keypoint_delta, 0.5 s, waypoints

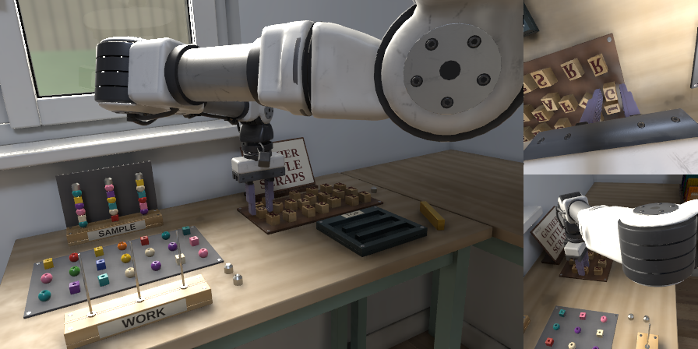R -21 313 819, 0 100 -1, -92 -1 -39, 32. Base. Camera 336, -2 27 96, 100 6 0

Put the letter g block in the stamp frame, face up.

R500498500479500491521500509 B500500500
